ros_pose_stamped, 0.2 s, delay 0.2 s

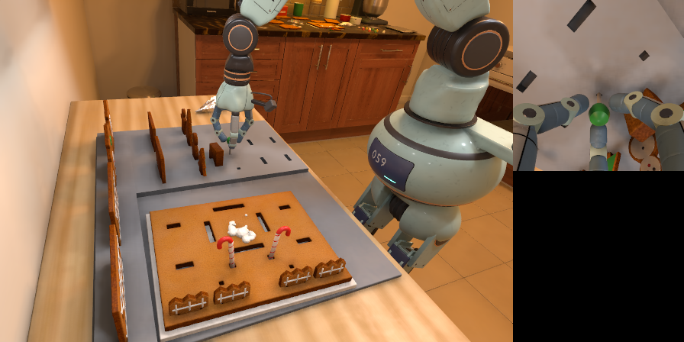R 462 -162 64, 1 -2 -100, 97 26 1, 25, tips 0 -19 147, 18 10 147, -19 11 146. Base. Camera 706 514 447, -36 -75 -55, -92 37 10
pose: {position: {x: 0.4621, y: -0.1623, z: 0.0640}, orientation: {x: 0.609, y: 0.793, z: -0.004, w: 0.011}}
gripper: {position: 0.0250}
thumb: {thumb_x: 0.0000, thumb_y: -0.0194, thumb_z: 0.1468}
index: {index_x: 0.0180, index_y: 0.0102, index_z: 0.1468}
middle: {middle_x: -0.0186, middle_y: 0.0107, middle_z: 0.1464}
base: {forward: 0.0000, left: 0.0000, turn_left: 0.000}

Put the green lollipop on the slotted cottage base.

pose: {position: {x: 0.4626, y: -0.1623, z: 0.0620}, orientation: {x: 0.609, y: 0.793, z: -0.004, w: 0.012}}
gripper: {position: 0.0026}
thumb: {thumb_x: 0.0000, thumb_y: -0.0107, thumb_z: 0.1439}
index: {index_x: 0.0086, index_y: 0.0048, index_z: 0.1429}
middle: {middle_x: -0.0098, middle_y: 0.0058, middle_z: 0.1435}
base: {forward: -0.0001, left: 0.0000, turn_left: 0.000}
